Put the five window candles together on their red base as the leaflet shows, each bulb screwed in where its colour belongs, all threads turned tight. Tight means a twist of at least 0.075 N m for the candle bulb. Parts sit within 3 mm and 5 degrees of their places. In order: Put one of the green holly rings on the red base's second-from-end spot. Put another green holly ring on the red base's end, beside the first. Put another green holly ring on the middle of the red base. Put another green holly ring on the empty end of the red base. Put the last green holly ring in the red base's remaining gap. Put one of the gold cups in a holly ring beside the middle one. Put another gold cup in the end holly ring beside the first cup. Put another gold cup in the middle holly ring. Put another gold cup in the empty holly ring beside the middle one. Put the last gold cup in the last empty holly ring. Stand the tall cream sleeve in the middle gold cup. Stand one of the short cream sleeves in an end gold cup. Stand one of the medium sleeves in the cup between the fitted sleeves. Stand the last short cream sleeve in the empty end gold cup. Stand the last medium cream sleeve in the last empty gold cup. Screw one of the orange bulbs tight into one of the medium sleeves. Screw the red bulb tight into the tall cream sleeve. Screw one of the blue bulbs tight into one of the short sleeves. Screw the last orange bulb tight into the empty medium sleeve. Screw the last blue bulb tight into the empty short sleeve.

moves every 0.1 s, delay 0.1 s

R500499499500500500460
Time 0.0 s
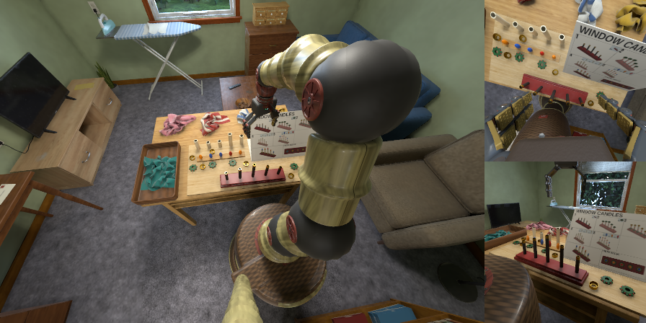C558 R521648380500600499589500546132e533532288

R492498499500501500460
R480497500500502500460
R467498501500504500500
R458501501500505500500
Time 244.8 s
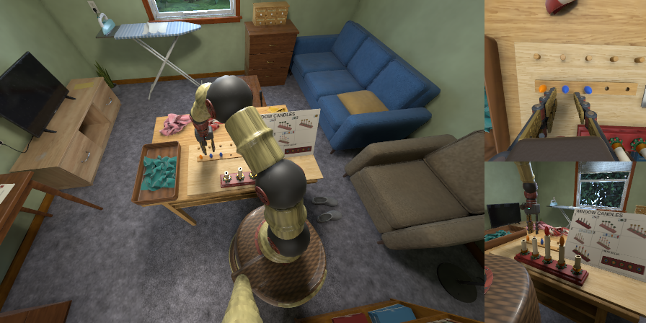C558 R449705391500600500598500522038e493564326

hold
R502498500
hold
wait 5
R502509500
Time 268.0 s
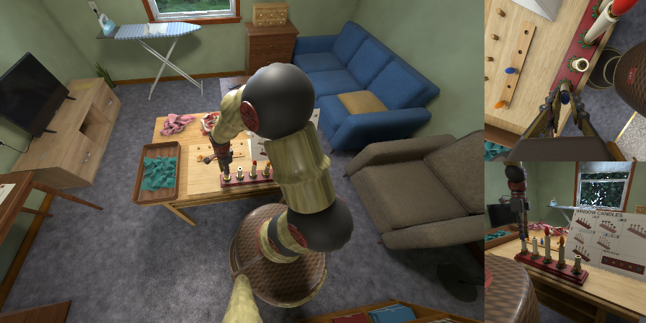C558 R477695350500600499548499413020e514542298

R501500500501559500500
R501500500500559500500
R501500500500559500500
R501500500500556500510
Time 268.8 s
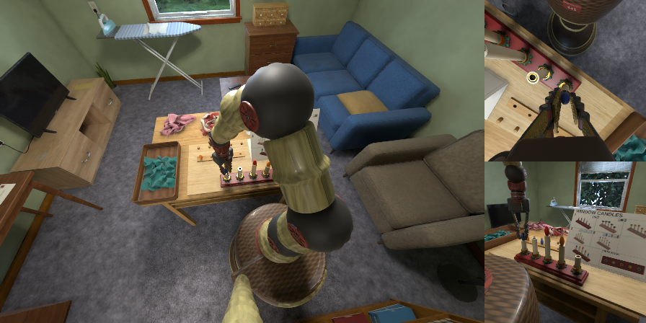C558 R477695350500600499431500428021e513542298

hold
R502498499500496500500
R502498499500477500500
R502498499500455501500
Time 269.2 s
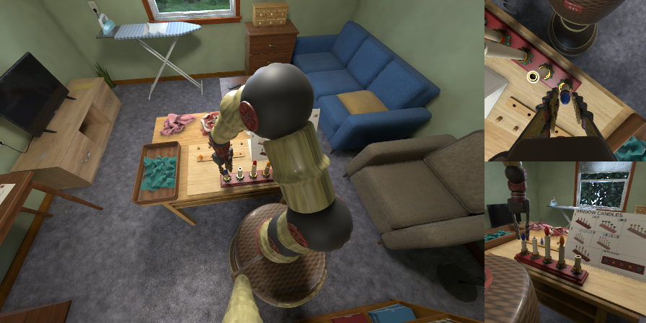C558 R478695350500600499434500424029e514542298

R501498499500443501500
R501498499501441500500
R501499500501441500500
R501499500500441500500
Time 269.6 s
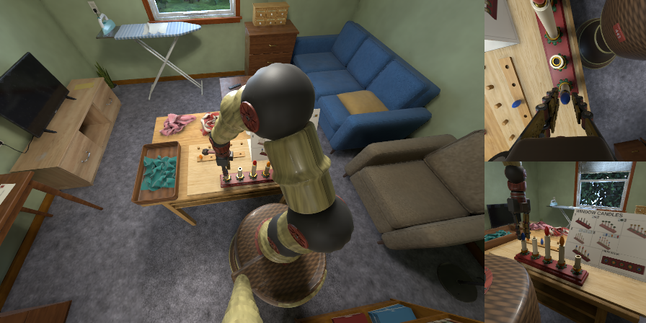C558 R477695350500600500507500400029e514542298

R502498500500441500500
R502498500500440500500
R502498499500440500500
R501499499500441500500
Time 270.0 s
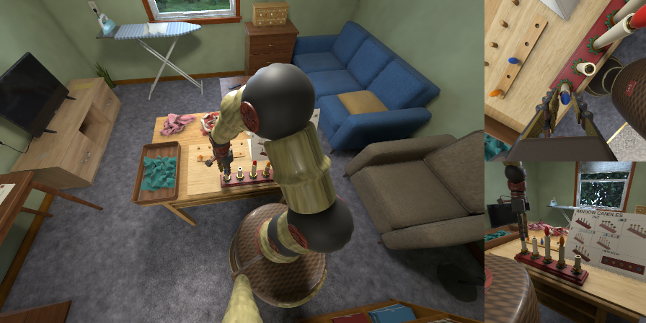C558 R478695350500600500579500438029e514542298

R501499499500441500500
R501499500500441500500
R501498500500441500500
R501498500500441500500
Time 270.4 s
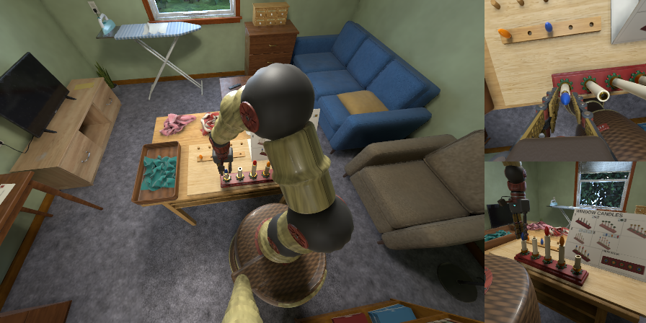C558 R477695350500600499599500516029e514542298

R501498499500440500500
R502498499500440501500
R502498499500441501500
R502499500500441500500
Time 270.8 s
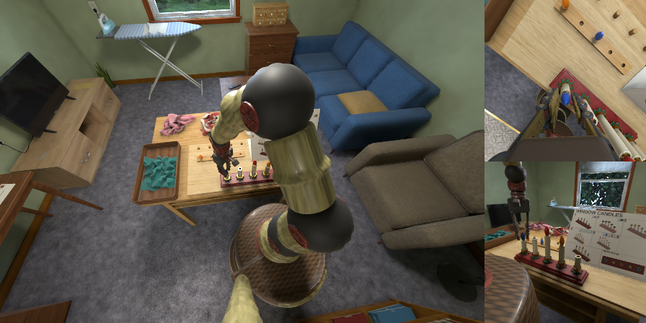C558 R478695350500600499554501584029e514542298

R501499500501441500500
R501499500501441500500
R501498499500441500500
R501498499500440500500
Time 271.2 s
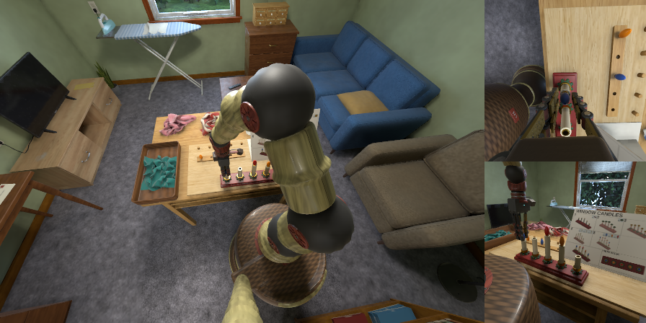C558 R478695350500600499474501597029e514542298

R501498500500441500500
R502498500501445500500
R501498499500464501500
R501499499500485501500
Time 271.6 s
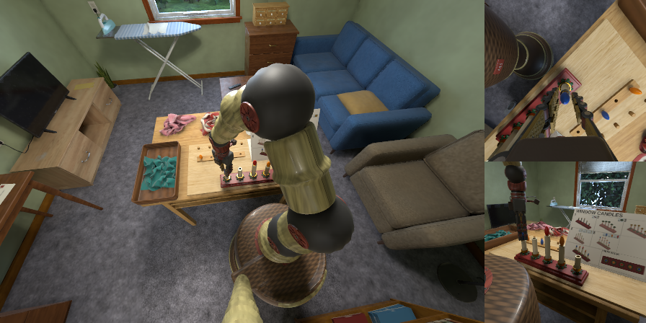C558 R478695350500600500413500550029e514542297

hold
R502499500500500500486
hold
hold
hold
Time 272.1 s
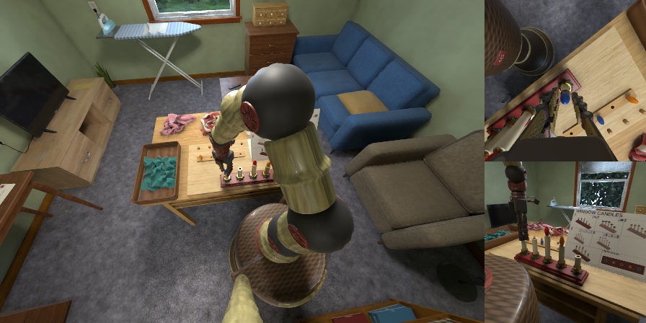C558 R478695350500600499410500545029e514542298

hold
hold
hold
hold
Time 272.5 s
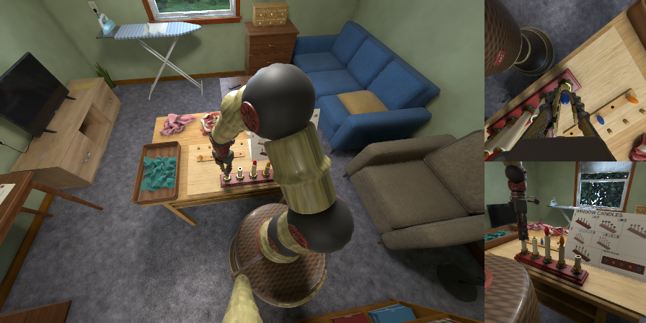C558 R478695350500600499411500545020e514542298

R501498499500500500493
hold
hold
hold
hold
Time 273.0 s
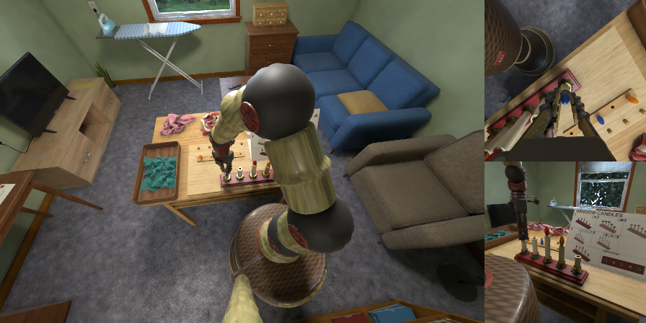C558 R477695350500600499410500545020e514542297

R501498499500500500504
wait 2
R501498499500523500500
R501498499500546500500
R501498499500559500500
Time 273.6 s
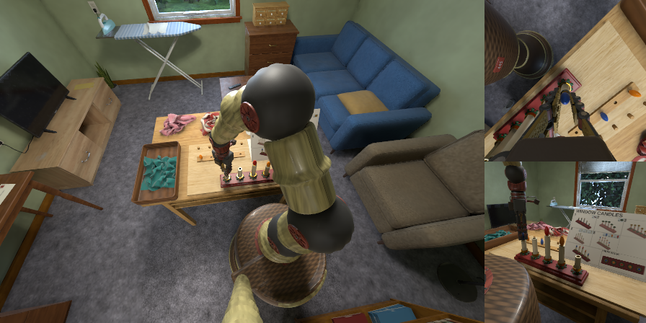C558 R477695350500600499421500561020e514542297

R501498499500560500500
R501498499500560500500
R501498499499560501500
R501498499499560501500
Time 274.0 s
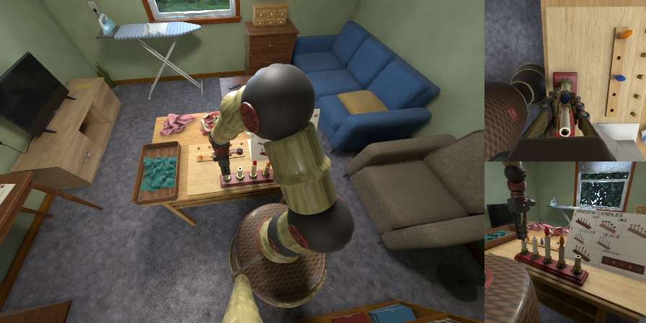C558 R478695350500600500492500600020e514542297

R501498499500560500500
R501498499500559500500
R501498500500559501500
R501498500499560501500
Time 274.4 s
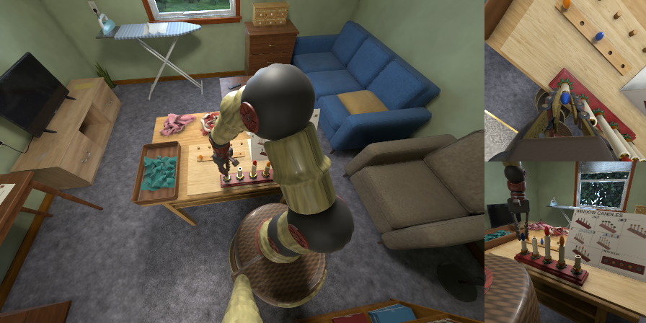C558 R478695350500600500569500573020e514542297

R501499500500560500500
R501499500500559500500
R501499500500559501500
R501499500500559501500
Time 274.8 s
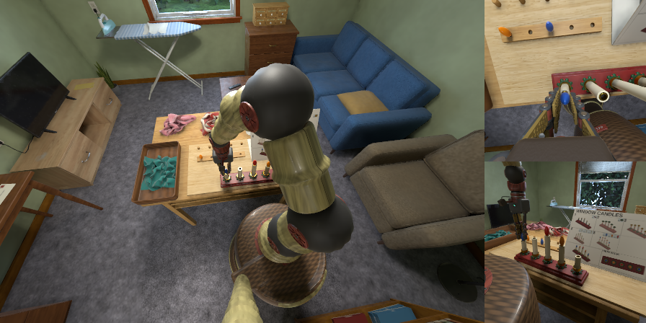C558 R478695350500600499600500498020e513542298

R501499500500559500500
R501499500500559500500
R501499500500560500500
R501499500500560500500
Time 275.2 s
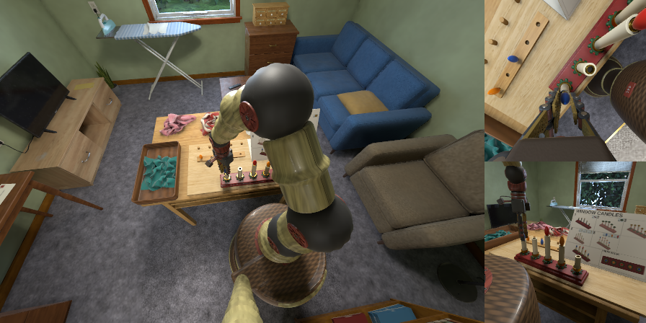C558 R478695350500600499566499425020e513543298

R501499500500560500500
R501499500500560500500
R501499500501560500500
R501498500501560500500
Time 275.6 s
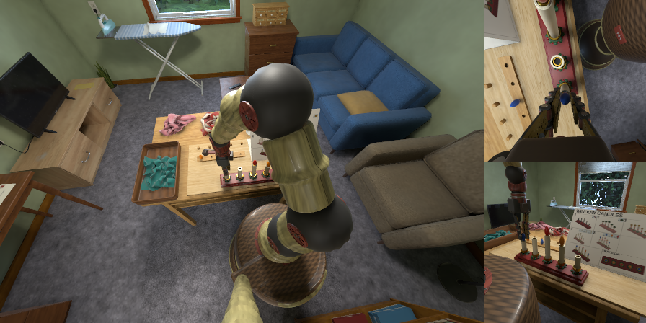C558 R477695350500600499489499401021e513543298

R501498500500556500500
R501498500500537500500
R501498500500516500500
hold
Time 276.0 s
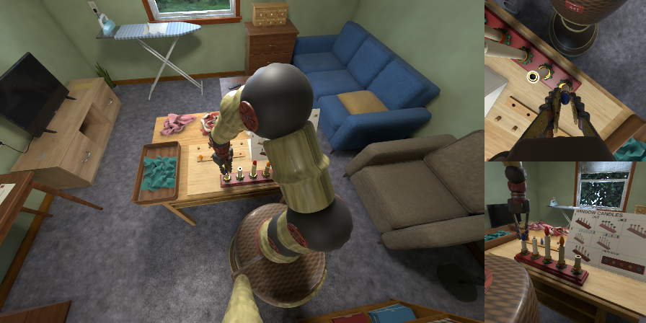C558 R477695350500600499432500426020e513543298

hold
R501498500500500501514
hold
hold
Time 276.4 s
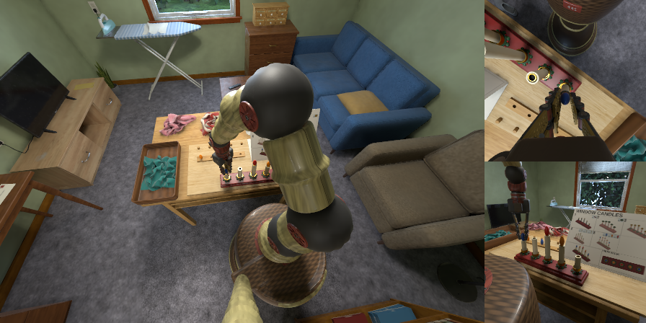C558 R477695350500600499432499427020e513543298

hold
hold
R502499499
hold
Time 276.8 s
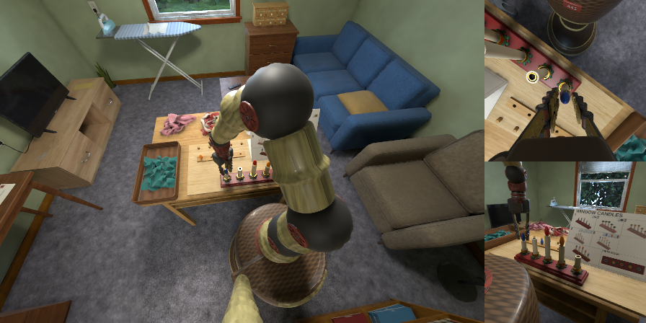C558 R477695350500600499432499427033e514543298

hold
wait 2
R501488500
R500477501500498500504
R496471504501492500500
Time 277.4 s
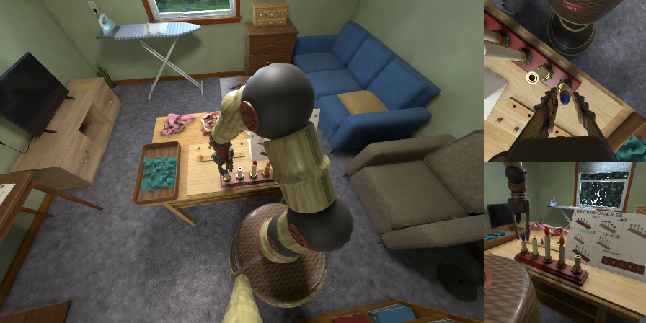C558 R478694350500600499431499427034e514542297

R492475507500484500500
R484485515500472500500
R478497521500463500500
R473507525500456500500
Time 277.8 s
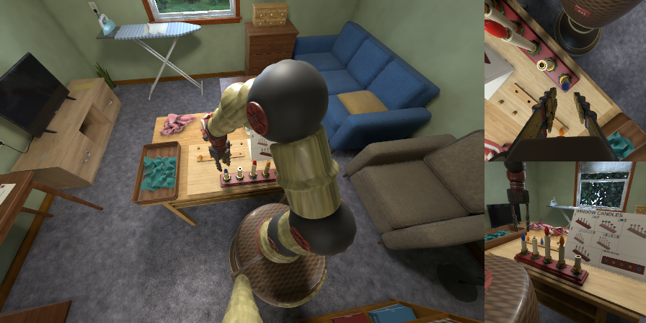C558 R473685354500600500449500414038e515540295

R471510526500452500500
R471511526500450500500
R472511525501450501500
R472511525501451501500
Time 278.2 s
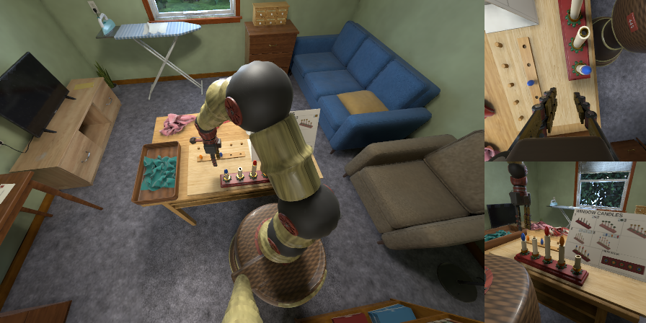C558 R462689364501600499512499401038e506545304

R471511526501451501500
R471511527501450501500
R471512526500450501500
R471512526500451501500
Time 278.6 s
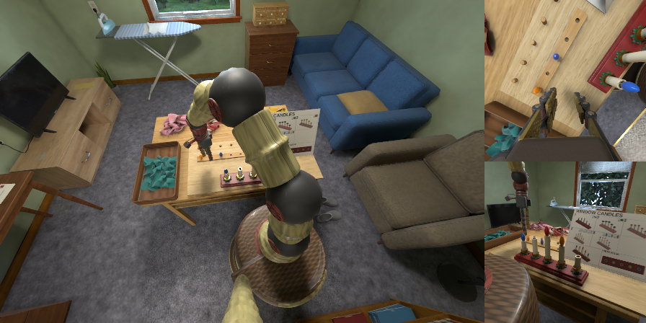C558 R450694374501600499573499432038e497553314

R471512526501451501500
R474510524501455501500
R478510520501460501500
R486511512501467501500
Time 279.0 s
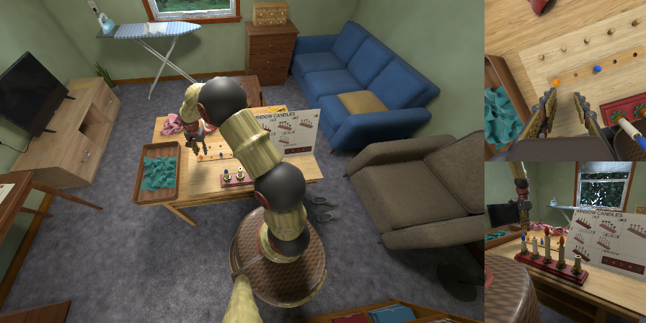C558 R438700385501600499600499493038e489563322

R493511506501474501500
R499506502501486501500
R501501500501495501500
hold
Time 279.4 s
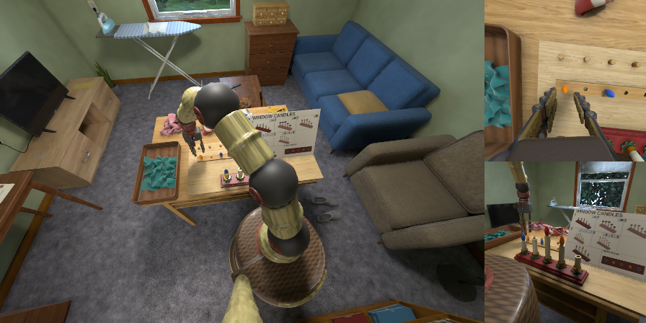C558 R434705388500600499596500530038e486568326

hold
hold
hold
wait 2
R501508500
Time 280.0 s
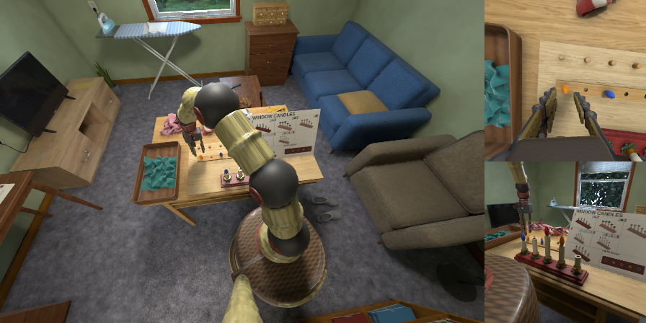C558 R434705388500600500595500530038e486568326

R501519500
R501527500
R501526500
R502523499
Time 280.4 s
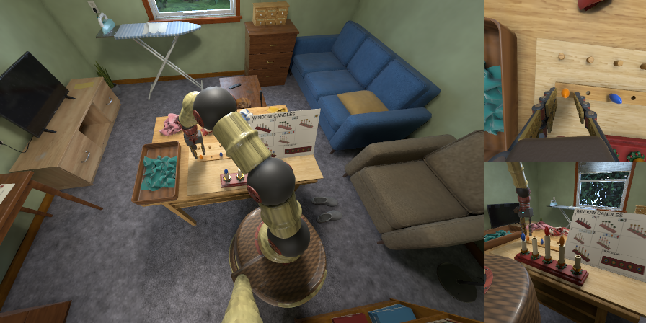C558 R433713389500600500595500530038e484572328

R502518498
R501509499
hold
hold
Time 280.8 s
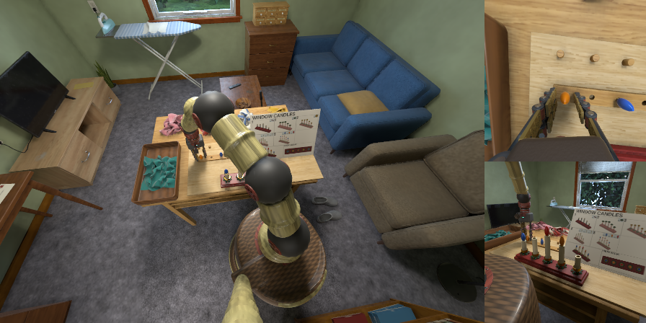C558 R434720388500600500595500530038e482576330

R502498499500500500472
hold
hold
R501498500
hold
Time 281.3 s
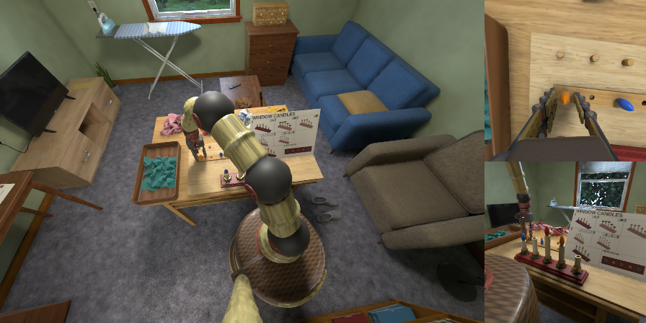C558 R434720388500600500595500530037e482576330

hold
hold
hold
hold
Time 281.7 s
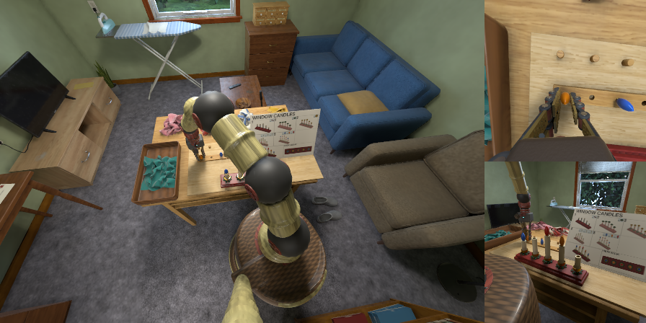C558 R434720388500600500595500530020e482576330

hold
R501488500
R502477499500499500500
R506468497500493501500
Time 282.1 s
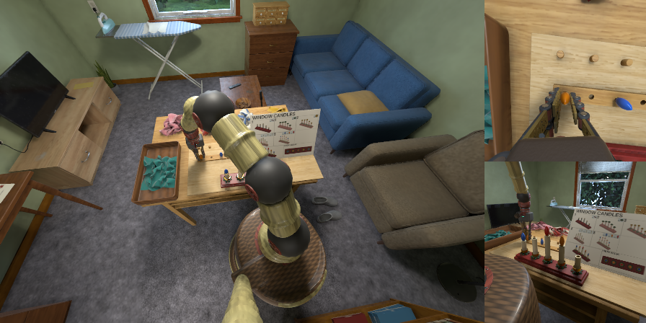C559 R434717388500600500595500530019e483576330

R514468491500484500500
R524471486500471500500
R533475481500460499500
R539477478499452499500
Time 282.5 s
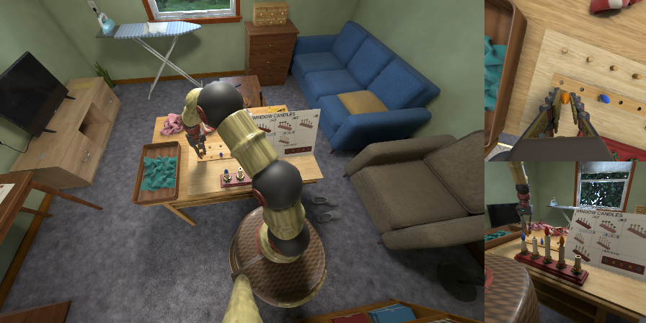C558 R440706384499600500583500556019e488566324

R541476478499449499500
R542476477500448499500
R542476477500449499500
R541476476500449499500
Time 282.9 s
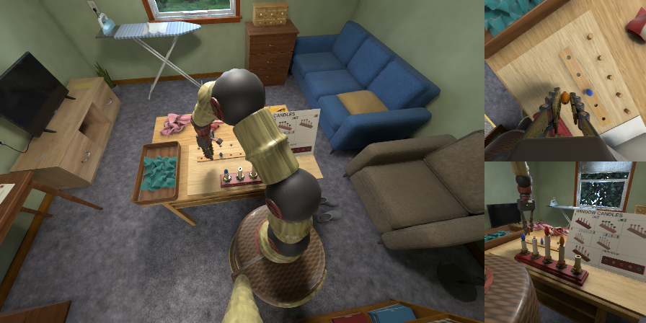C558 R456696376499600500526500597019e499554316

R541476477499448499500
R541476477500448499500
R541476478500448499500
R541476477500448499500
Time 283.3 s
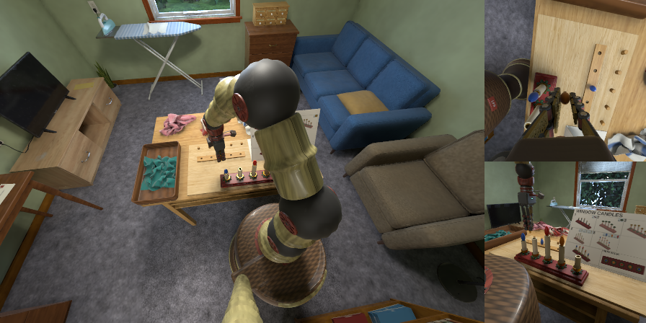C558 R472687367499600500456499590019e511545305

R542476477500448499500
R541476477500449499500
R539477479500452499500
R533481482499459498500
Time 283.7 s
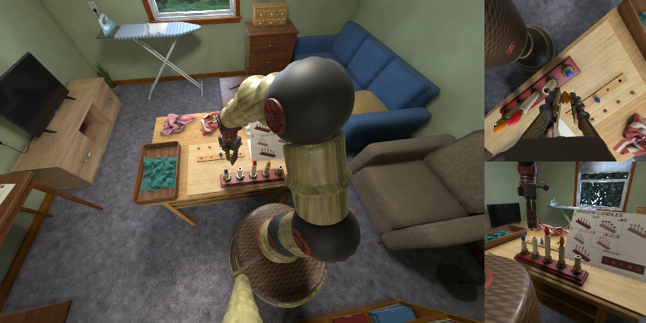C558 R487678358499600500407499538019e522537291

R526487486499466498500
R516497491499473499500
R509504496500479500500
R504505498500488500500
